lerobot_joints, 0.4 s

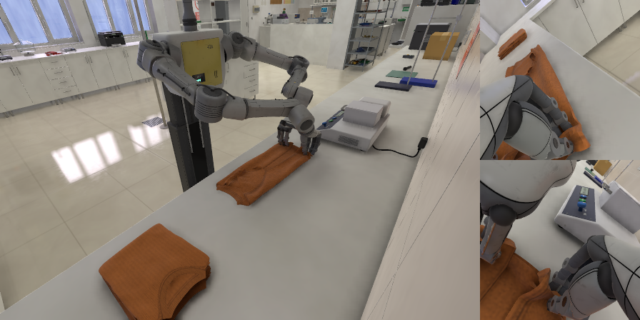R joints 72 16 -77 72 94 -45 -31, 640 149 20, 0 3 -100, -2 100 3, 6, tips 16 37 135, 25 60 137, 7 59 136, -11 57 131. L joints 44 59 -62 119 83 -50 -29, 510 147 20, 0 -2 -100, -2 100 -2, 8, tips 16 -34 136, 25 -60 136, 7 -57 136, -11 -53 132. Torso joints 814. Base. Camera 1075 -676 571, -61 57 -55, 70 71 -4
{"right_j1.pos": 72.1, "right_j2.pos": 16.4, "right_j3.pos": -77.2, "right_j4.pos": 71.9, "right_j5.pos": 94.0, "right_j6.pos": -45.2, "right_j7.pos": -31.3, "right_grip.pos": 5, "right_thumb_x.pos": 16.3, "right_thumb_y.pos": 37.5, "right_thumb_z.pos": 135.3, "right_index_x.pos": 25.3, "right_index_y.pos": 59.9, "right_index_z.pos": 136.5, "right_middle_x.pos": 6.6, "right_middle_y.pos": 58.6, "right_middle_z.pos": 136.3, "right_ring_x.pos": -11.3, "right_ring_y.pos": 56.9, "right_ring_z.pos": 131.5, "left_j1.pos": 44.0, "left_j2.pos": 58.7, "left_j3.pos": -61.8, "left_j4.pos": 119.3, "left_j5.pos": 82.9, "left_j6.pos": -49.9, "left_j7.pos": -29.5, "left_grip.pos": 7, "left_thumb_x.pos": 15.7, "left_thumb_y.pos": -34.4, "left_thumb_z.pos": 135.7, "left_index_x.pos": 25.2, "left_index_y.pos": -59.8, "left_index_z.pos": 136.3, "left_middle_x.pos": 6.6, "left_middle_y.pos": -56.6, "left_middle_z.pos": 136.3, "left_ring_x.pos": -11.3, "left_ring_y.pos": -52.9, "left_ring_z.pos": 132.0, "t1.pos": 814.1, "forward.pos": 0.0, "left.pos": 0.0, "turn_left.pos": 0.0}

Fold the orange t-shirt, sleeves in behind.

{"right_j1.pos": 71.8, "right_j2.pos": 16.3, "right_j3.pos": -77.2, "right_j4.pos": 71.5, "right_j5.pos": 94.2, "right_j6.pos": -45.3, "right_j7.pos": -31.7, "right_grip.pos": 0, "right_thumb_x.pos": 20.3, "right_thumb_y.pos": 67.4, "right_thumb_z.pos": 123.9, "right_index_x.pos": 21.4, "right_index_y.pos": 40.3, "right_index_z.pos": 129.7, "right_middle_x.pos": 5.8, "right_middle_y.pos": 46.8, "right_middle_z.pos": 131.4, "right_ring_x.pos": -11.3, "right_ring_y.pos": 51.9, "right_ring_z.pos": 131.5, "left_j1.pos": 43.9, "left_j2.pos": 58.4, "left_j3.pos": -62.0, "left_j4.pos": 119.0, "left_j5.pos": 82.9, "left_j6.pos": -49.8, "left_j7.pos": -29.5, "left_grip.pos": 0, "left_thumb_x.pos": 18.5, "left_thumb_y.pos": -56.9, "left_thumb_z.pos": 128.2, "left_index_x.pos": 23.1, "left_index_y.pos": -46.8, "left_index_z.pos": 132.2, "left_middle_x.pos": 6.2, "left_middle_y.pos": -49.0, "left_middle_z.pos": 133.1, "left_ring_x.pos": -11.3, "left_ring_y.pos": -51.3, "left_ring_z.pos": 131.8, "t1.pos": 813.6, "forward.pos": -0.1, "left.pos": 0.1, "turn_left.pos": 0.0}
